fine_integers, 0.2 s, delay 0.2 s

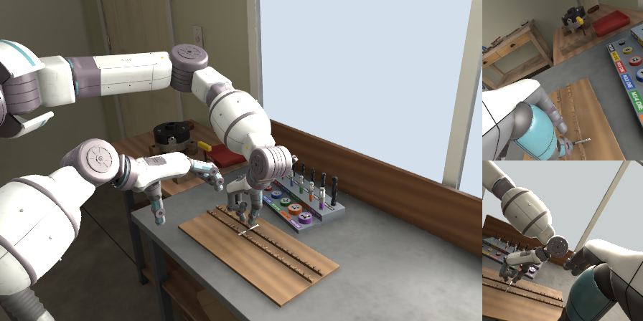R 577 162 282, 12 38 -92, 58 72 37, 119, tips 21 -14 152, 30 130 154, 6 130 154. L 584 443 63, 2 3 -100, 97 -26 1, 3, tips 22 -41 153, 24 -75 155, 9 -55 93. Base. Camera 1068 -556 790, -40 81 -44, 91 42 -5
57733,16181,28241,-9737,-29105,-6359,11900,2133,-1360,15191,2993,12964,15359,573,13012,15448,58423,44309,6274,-24818,-19073,-494,301,2161,-4138,15312,2368,-7501,15510,853,-5458,9253,0,0,0

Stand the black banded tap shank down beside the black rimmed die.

57788,16191,28234,-9738,-29102,-6357,11900,2125,-1353,15192,2996,12954,15362,572,13023,15453,58590,44138,3826,-24906,-18976,-500,318,2168,-4123,15313,2370,-7543,15559,906,-5455,9269,15,-18,1
